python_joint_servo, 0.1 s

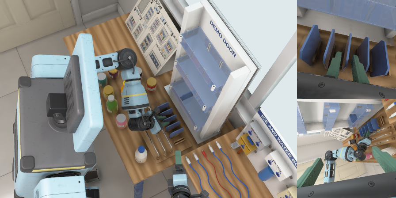R joints 85 65 -49 111 124 -59 42, 474 -191 423, 19 87 -46, 6 -48 -88, 110. L joints 92 23 -117 103 16 -85 122, 515 133 63, 73 22 -65, 29 -96 0, 24. Torso joints 461. Base. Camera 253 -499 1712, 11 42 -90, 98 -18 4
right.servo_j([1.492, 1.127, -0.858, 1.939, 2.156, -1.033, 0.728])
right.gripper.move(0.110)
left.servo_j([1.600, 0.395, -2.035, 1.805, 0.288, -1.491, 2.121])
left.gripper.move(0.024)
torso.move(0.461)
base.move(0.000, 0.000, 0.000)

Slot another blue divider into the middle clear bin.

left.servo_j([1.599, 0.397, -2.036, 1.806, 0.287, -1.491, 2.121])
left.gripper.move(0.000)
